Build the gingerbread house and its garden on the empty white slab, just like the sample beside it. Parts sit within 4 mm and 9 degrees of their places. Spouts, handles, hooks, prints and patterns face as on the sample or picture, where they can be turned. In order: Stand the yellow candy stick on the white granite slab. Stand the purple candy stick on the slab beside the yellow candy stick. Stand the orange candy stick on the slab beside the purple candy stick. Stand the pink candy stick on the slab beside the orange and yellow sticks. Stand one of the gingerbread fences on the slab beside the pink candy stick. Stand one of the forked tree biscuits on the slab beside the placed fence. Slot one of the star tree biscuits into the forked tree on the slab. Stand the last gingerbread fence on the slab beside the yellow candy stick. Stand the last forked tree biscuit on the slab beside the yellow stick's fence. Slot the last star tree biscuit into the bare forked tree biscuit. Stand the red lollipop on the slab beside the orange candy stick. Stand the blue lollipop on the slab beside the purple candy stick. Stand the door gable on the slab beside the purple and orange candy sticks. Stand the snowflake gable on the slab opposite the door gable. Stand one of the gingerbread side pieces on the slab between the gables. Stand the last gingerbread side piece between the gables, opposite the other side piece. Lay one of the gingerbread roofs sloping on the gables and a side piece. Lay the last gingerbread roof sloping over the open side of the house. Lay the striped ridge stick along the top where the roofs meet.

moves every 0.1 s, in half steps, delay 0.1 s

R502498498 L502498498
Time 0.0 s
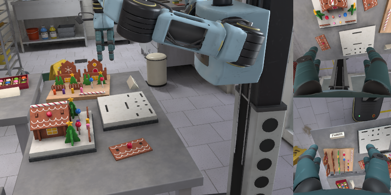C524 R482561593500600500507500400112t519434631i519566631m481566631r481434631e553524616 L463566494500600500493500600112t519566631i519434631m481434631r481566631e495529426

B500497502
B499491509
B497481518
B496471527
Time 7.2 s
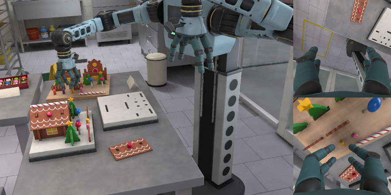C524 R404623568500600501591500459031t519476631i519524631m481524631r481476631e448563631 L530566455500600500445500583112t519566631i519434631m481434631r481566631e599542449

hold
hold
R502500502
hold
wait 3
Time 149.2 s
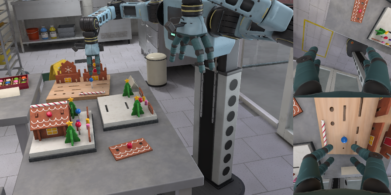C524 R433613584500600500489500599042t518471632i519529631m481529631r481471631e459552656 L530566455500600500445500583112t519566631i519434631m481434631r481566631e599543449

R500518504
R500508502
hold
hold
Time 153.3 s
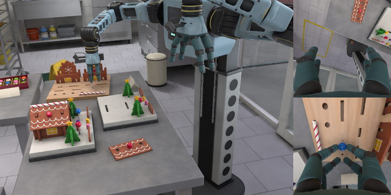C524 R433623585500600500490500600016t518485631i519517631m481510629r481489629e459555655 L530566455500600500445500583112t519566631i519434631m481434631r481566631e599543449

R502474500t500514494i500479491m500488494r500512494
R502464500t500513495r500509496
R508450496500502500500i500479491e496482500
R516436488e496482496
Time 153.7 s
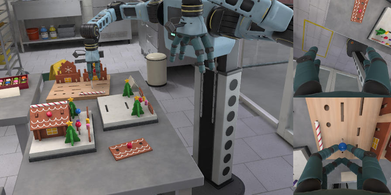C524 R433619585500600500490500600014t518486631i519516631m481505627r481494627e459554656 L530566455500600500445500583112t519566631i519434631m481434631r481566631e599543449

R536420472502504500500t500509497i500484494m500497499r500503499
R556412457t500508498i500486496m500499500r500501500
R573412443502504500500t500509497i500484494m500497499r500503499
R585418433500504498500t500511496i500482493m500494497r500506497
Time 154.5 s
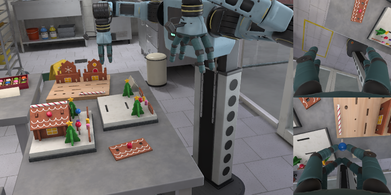C524 R453595568500600501495499600013t518486631i519516631m481506627r481494627e452548646 L530566455500600500445500583112t519566631i519434631m481434631r481566631e599543449

R609474415500504498500e463470384
R609486415500506498500e469476376
R609508415e477484370
R605530419498506498500
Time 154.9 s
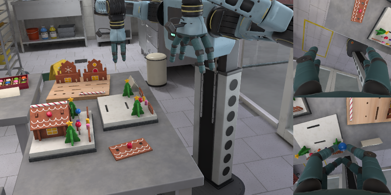C524 R470591554500600501497499600013t518486631i519516631m481505627r481494627e446544628 L530566455500600500445500583112t519566631i519434631m481434631r481566631e599543449

R593562429
R579586441498504498500
R558602459498504498500
R538604474498504498500
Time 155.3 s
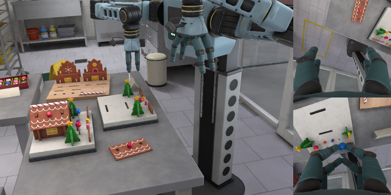C524 R484600543500600502500498600013t518486631i519516631m481505627r481494627e444545609 L530566455500600500445500583112t519566631i519434631m481434631r481566631e599543449

R520588488
R510566496
R504540502
R502522502
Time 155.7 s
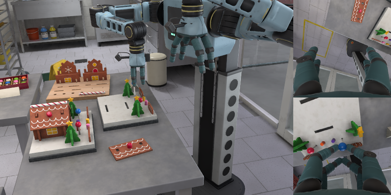C524 R487614540501600501501499600013t518486631i519516631m481505627r481494627e444552602 L530566455500600500445500583112t519566631i519434631m481434631r481566631e599543449

R502512502t500509497i500485494m500497499r500503499
Rt500506498i500490496m500502501r500498501
hold
hold
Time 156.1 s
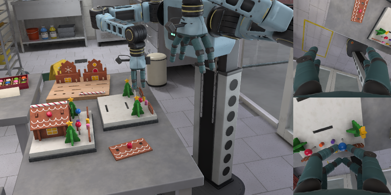C524 R488616540501600501501499600014t518486631i519516631m481507628r481492628e444553602 L530566455500600500445500583112t519566631i519434631m481434631r481566631e599543449

Ri500489496
hold
hold
hold
hold
R498500504
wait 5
R502504504
R502506504
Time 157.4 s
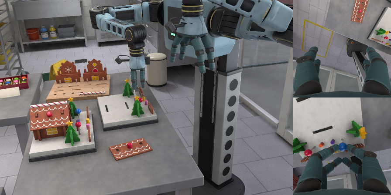C524 R487616540501600501501499600015t518486631i519517631m481507628r481492628e444554603 L530566455500600500445500583112t519566631i519434631m481434631r481566631e599543449

hold
R500504502
hold
R500504502
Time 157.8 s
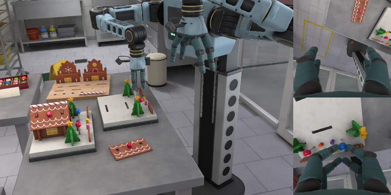C524 R488617540501600501501499600015t518486631i519517631m481507628r481492628e444554603 L530566455500600500445500583112t519566631i519434631m481434631r481566631e599543449

hold
hold
R500502502
R500504502
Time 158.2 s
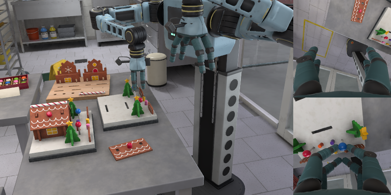C524 R487618540501600501501499600015t518486631i519517631m481507628r481492628e444554603 L530566455500600500445500583112t519566631i519434631m481434631r481566631e599543449

hold
R502504504
R502504504
hold
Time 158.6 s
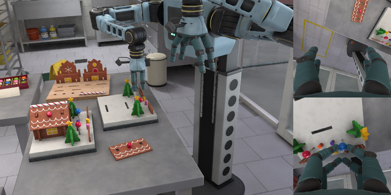C524 R487618540501600501501499600015t518486631i519517631m481507628r481492628e444555603 L530566455500600500445500583112t519566631i519434631m481434631r481566631e599543449

R500504502
R500506502
R500506502
R500506502
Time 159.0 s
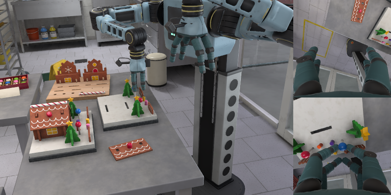C524 R488619540501600501501499600015t518486631i519517631m481507628r481492628e444555603 L530566455500600500445500583112t519566631i519434631m481434631r481566631e599543449

R500506502
R500508502
R500508502
hold
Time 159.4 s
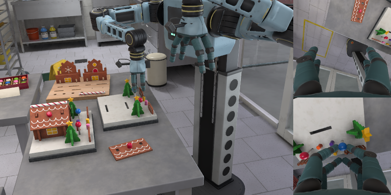C524 R487620540501600501501499600015t518486631i519517631m481507628r481492628e444556603 L530566455500600500445500583112t519566631i519434631m481434631r481566631e599543449

hold
R502502504
hold
hold
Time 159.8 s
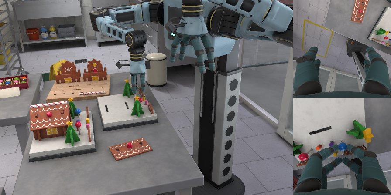C524 R487621540501600501501499600015t518486631i519517631m481507628r481492628e444556603 L530566455500600500445500583112t519566631i519434631m481434631r481566631e599543449

hold
R500498502t500504499i500491497
Rt500501500i500497499
Rt500499500i500501500m500501500r500499500
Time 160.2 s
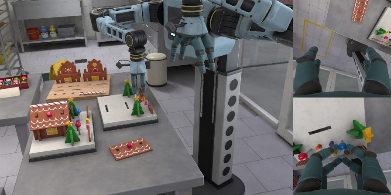C524 R488621540501600501501499600015t518485631i519517631m481507628r481492628e444556603 L530566455500600500445500583112t519566631i519434631m481434631r481566631e599543449

Rt500497500i500503500m500504500r500497500
Rt500495500i500505500m500506501r500494501
Rt500490500i500510500m500513502r500488502
Rt500493500i500506500m500512502r500488502
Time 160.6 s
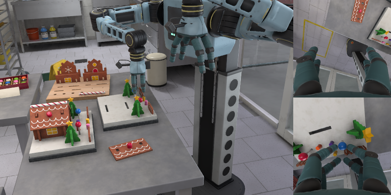C524 R487621540501600501501499600023t518481632i519521631m481512629r481488629e444556603 L530566455500600500445500583112t519566631i519434631m481434631r481566631e599543449

Ri500503500m500510502r500490502
Rm500506501r500494501
Rr500496501
Rm500502500
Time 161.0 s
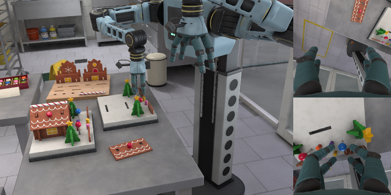C524 R487621540501600501501499600034t518475632i519525631m481523631r481477631e444556603 L530566455500600500445500583112t519566631i519434631m481434631r481566631e599543449

hold
Rm500501500
hold
R500498502
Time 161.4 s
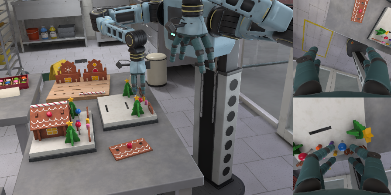C524 R487621540501600501501499600034t518475632i519525631m481524631r481476631e444556603 L530566455500600500445500583112t519566631i519434631m481434631r481566631e599543449

R500494502
R500488502
R500478502
R500466504
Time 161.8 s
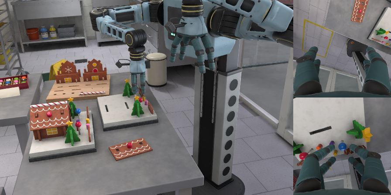C524 R487620540501600501501499600034t518475632i519525631m481524631r481476631e444556603 L530566455500600500445500583112t519566631i519434631m481434631r481566631e599543449

R496444510
R488426520
R470412542500498500500
R451410568500496500500
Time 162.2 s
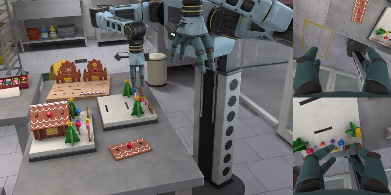C524 R486611542501600500501500600034t518475632i519525631m481524631r481476631e444552604 L530566455500600500445500583112t519566631i519434631m481434631r481566631e599543449

R435418593
R423432607500496500500
R417448615502496500500
R413460619502496500500
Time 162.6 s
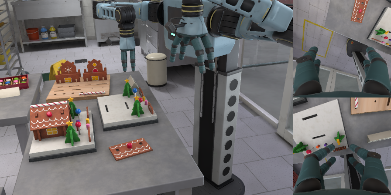C524 R476598556501600499500501600034t518475632i519525631m481524631r481476631e444547623 L530566455500600500445500583112t519566631i519434631m481434631r481566631e599543449

R411470621502496500500
R411478623502496502500
R411486625502496502500
R411490625502496502500
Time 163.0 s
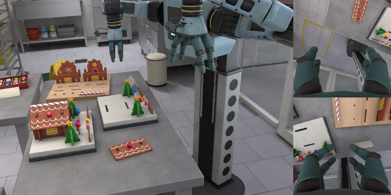C524 R461593574501600499497501600034t518475632i519525631m481524631r481476631e454547648 L530566455500600500445500583112t519566631i519434631m481434631r481566631e599543449

R409496625502496500500
R409500625502496500500
R409506625502496502500
R409510625502496502500e571510553
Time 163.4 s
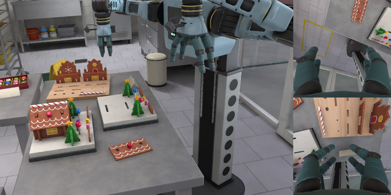C524 R447593594501600499495501600034t518475632i519525631m481524631r481476631e468549665 L530566455500600500445500583112t519566631i519434631m481434631r481566631e599543449

R411516625502494502500e560512539
R413522623e548512530
R417532617502496502500e538508520 Le498502498
R427540603502496502500e526504514
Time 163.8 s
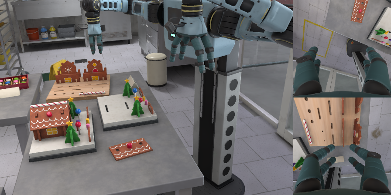C524 R432595613501600499492501600034t518475632i519525631m481524631r481476631e479551672 L530566455500600500445500583112t519566631i519434631m481434631r481566631e599543449

R449544574e516500508
R470544546e508500502
R486534522e504502502
R496524508
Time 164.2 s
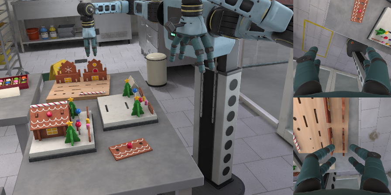C524 R424602625501600499491501600034t518475632i519525631m481524631r481476631e482551674 L530566455500600500445500583112t519566631i519434631m481434631r481566631e599543449

hold
hold
hold
hold
hold
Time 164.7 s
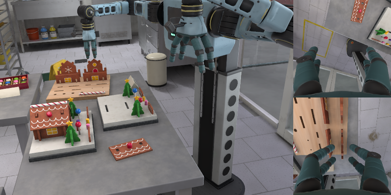C524 R423604625500600500491500600034t518475632i519525631m481524631r481476631e482551674 L530566455500600500445500583112t519566631i519434631m481434631r481566631e599543449

hold
hold
R504498500
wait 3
R502516500t500506500i500494500m500495500r500505500
R502534500
R502558500t500506500i500494500r500505500
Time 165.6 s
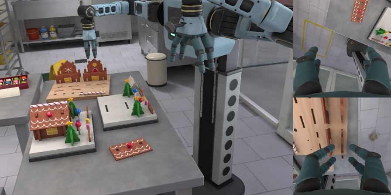C524 R424604625500600500491500600032t518476632i519524631m481524631r481476631e482551674 L530566455500600500445500583112t519566631i519434631m481434631r481566631e599543449

R502570500t500506500i500494500m500495501r500505500
R502564502t500506500i500494500m500496501r500505500
R504546502t500506500i500494500m500495500r500505500
R504524502t500506500i500494500m500494500r500505500
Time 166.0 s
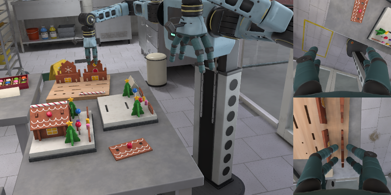C524 R424615625501600500491500600016t518485632i519517631m481518632r481483631e482551674 L530566455500600500445500583112t519566631i519434631m481434631r481566631e599543449

Rt500506500i500494500m500494500r500505500
R502502500t500506500i500494500m500494500r500505500
Rt500506500i500494500m500494500r500505500
Rt500501499i500499499m500494499r500505500
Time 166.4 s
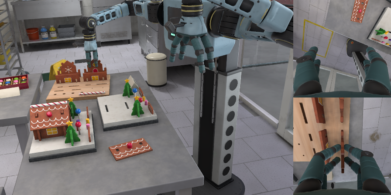C524 R424618625500600500491500600004t518491632i519511632m481512632r481488631e482551674 L530566455500600500445500583112t519566631i519434631m481434631r481566631e599543449

Rm500499499r500506500
Rt500507497i500492497m500494497r500504498
Rt500512495i500485494m500487494r500511494
Rt500515494i500478490m500479490r500517491
Rt500516493i500477489m500478489r500518490
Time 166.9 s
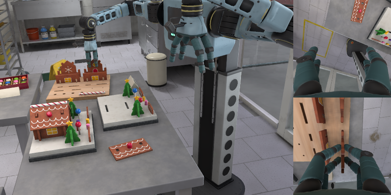C524 R424618625500600500491500600001t518493631i519510632m481510631r481492631e482551674 L530566455500600500445500583112t519566631i519434631m481434631r481566631e599543449

R502494502
R502486500
R502474500
R502462500
R504446496500508502500
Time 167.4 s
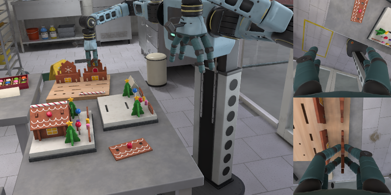C524 R424616625500600500491500600001t518493632i519510632m481509631r481492631e482551674 L530566455500600500445500583112t519566631i519434631m481434631r481566631e599543449

R510430486500518502500
R522416462500530500500
R533410438500540500500
R547418410500544500500
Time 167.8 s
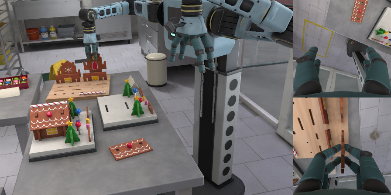C524 R425606623499600500499500600001t518493632i519510632m481509631r481492631e483551674 L530566455500600500445500583112t519566631i519434631m481434631r481566631e599543449

R555432393500548500500
R563452381500548498500
R565466375500548498500
R567480373498548498500
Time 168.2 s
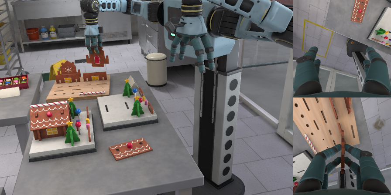C524 R433594608499600500524500597001t518493632i519510632m481509631r481492631e476550670 L530566455500600500445500583112t519566631i519434631m481434631r481566631e599543449

R569488371498548500500e419488431 Le500500502
R569496371498548500500
R569500369498548500500
R569508369498548498500
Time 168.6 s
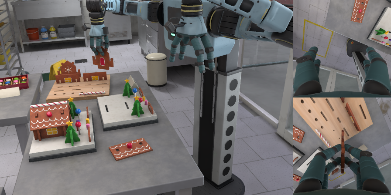C524 R443592587499600500549500587001t518493632i519510632m481509631r481492631e463548660 L530566455500600500445500583112t519566631i519434631m481434631r481566631e599543449

R569512369498548498500
R569516371498550498500
R569520371498550500500e445486363
R569526371498548500500
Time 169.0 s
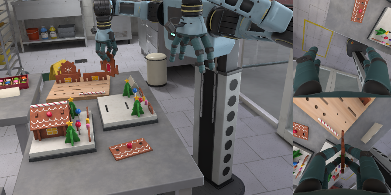C524 R453593566499600501570500571001t518493632i519510632m481509631r481492631e450547642 L530566455500600500445500583112t519566631i519434631m481434631r481566631e599543449

R569530373498548500500
R569534375498548500500
R567540377498548500500
R561546387498546500500
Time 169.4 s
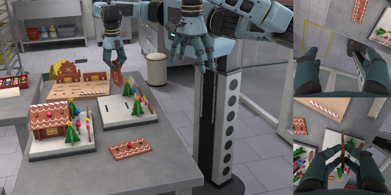C524 R464598546499600501587500550001t518493632i519510632m481509631r481492631e444545619 L530566455500600500445500583112t519566631i519434631m481434631r481566631e599544449

R553552404498540498500
R537552434496530500500
R524548462496520500500
R510536486
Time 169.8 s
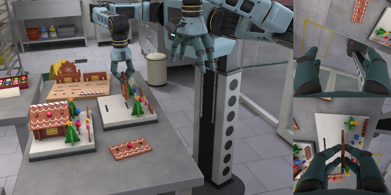C524 R473605529500600502596500529001t518493632i519510632m481509631r481492631e445548600 L530566455500600500445500583112t519566631i519434631m481434631r481566631e599544449

R504522498
hold
hold
hold
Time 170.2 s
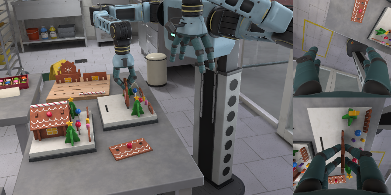C524 R474610527500600500597500524001t518493632i519510632m481509631r481492631e445550597 L530566455500600500445500583112t519566631i519434631m481434631r481566631e599544449

R500500502
hold
hold
hold
hold
R500500504
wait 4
R498500504502498498500
R498504502502496496500
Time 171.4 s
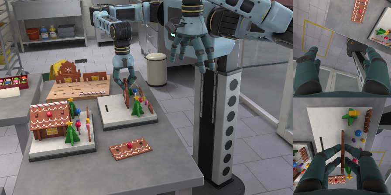C524 R474610527500600500597500524001t518493632i519510632m481509631r481492631e445550598 L530566455500600500445500583112t519566631i519434631m481434631r481566631e599544449

R498506502
R498510502t500514493i500477487r500518490
R500510504
R500512504
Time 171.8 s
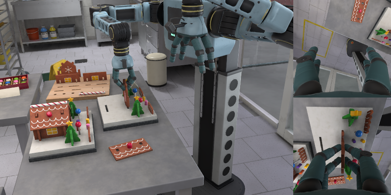C524 R473611527501600501597499526001t518493632i519510632m481509631r481492631e445551598 L530566455500600500445500583112t519566631i519434631m481434631r481566631e599544449

R500512504
R500512502
R500512502
R500510502
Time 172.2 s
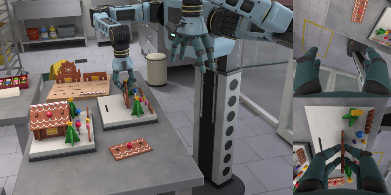C524 R473613527501600501597498526001t518493632i519510632m481509631r481492631e445552598 L530566455500600500445500583112t519566631i519434631m481434631r481566631e599544449

R502510504
R502510504
hold
hold
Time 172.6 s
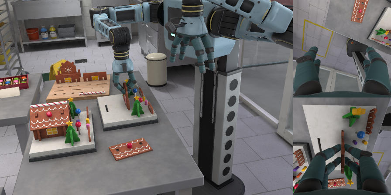C524 R473615527501600501597498526001t518493632i519510632m481509631r481492631e445553598 L530566455500600500445500583112t519566631i519434631m481434631r481566631e599544449

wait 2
R500500502t500507497i500488495m500489496r500509496
Rt500501500i500499500m500501500r500499500
Rt500498500i500502500m500502500r500498500
Rt500496500i500504500m500504500r500496500
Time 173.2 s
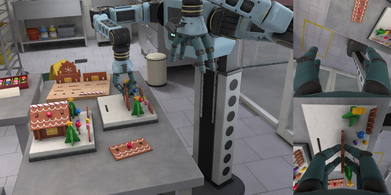C524 R473616527501600501597498526002t518492632i519511632m481510632r481491631e445553598 L530566455500600500445500583112t519566631i519434631m481434631r481566631e599544449

Rt500488499i500509499m500510499r500490500
Rt500482499i500516499m500516499r500484500
Rt500487499i500511499m500511500r500488500
Rm500506500
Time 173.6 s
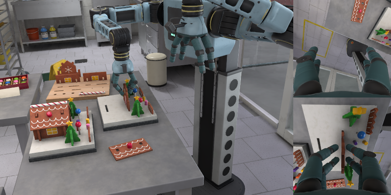C524 R473616527501600501597498526023t518481632i519520632m481519631r481482631e445553598 L530566455500600500445500583112t519566631i519434631m481434631r481566631e599544449

Rt500499500i500501500m500501500
hold
hold
hold
